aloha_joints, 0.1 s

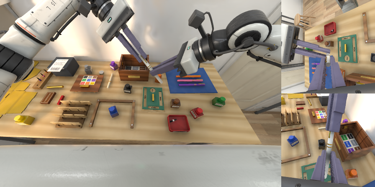R joints 85 57 -76 125 -90 55 5, 442 -58 181, 30 64 -71, 90 -43 0, 12. L joints 84 24 -62 74 -62 92 -125, 468 -4 231, -30 -64 -71, -9 76 -65, 13. Torso joints 300. Base. Head 0 56. Camera 141 0 457, 56 0 -83, 0 -100 0
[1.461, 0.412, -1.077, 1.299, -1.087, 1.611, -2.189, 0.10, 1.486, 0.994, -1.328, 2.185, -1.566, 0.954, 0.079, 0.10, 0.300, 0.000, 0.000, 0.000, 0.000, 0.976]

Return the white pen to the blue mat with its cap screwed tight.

[1.461, 0.412, -1.077, 1.303, -1.089, 1.612, -2.197, 0.22, 1.486, 0.990, -1.326, 2.173, -1.545, 0.959, 0.059, 0.00, 0.300, 0.000, 0.000, 0.000, -0.002, 0.976]
